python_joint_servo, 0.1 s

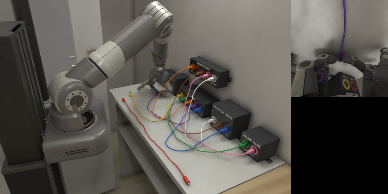R joints -17 56 42 88 -57 47 -74, 517 487 14, 7 20 -98, -72 69 9, 12, tips 0 -19 157, 30 121 160, 0 16 160, -30 120 162. Torso joints 704. Camera 123 -699 648, 22 85 -47, 97 -25 0
arm.servo_j([-0.292, 0.983, 0.726, 1.542, -0.996, 0.818, -1.295])
arm.gripper.move(0.012)
arm.move_thumb(0.000, -0.019, 0.157)
arm.move_index(0.030, 0.121, 0.160)
arm.move_middle(0.000, 0.016, 0.160)
arm.move_ring(-0.030, 0.120, 0.162)
torso.move(0.704)

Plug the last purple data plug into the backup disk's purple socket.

arm.move_middle(0.000, 0.017, 0.160)
arm.move_ring(-0.030, 0.122, 0.159)
